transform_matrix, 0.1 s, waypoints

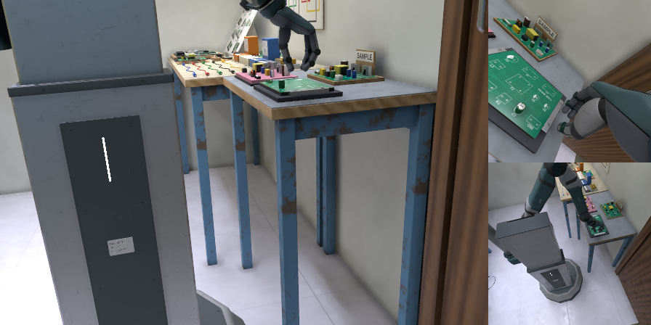R 58 -448 885, 0 0 -100, -4 -100 0, 18, tips 15 30 125, 24 63 125, 6 63 125. Base. Camera -928 -66 993, 92 -22 -31, -25 -97 -6
matrix: 0.999 -0.039 0.002 0.058 -0.039 -0.999 0.004 -0.448 0.002 -0.004 -1.000 0.885; gripper: 0.018; thumb: 0.015 0.030 0.125; index: 0.024 0.063 0.125; middle: 0.006 0.063 0.125
base: 0.000 0.000 0.000

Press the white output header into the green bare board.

matrix: 0.999 -0.036 -0.002 0.058 -0.036 -0.999 0.004 -0.448 -0.002 -0.004 -1.000 0.885; gripper: 0.017; thumb: 0.015 0.031 0.125
base: 0.026 0.000 0.000
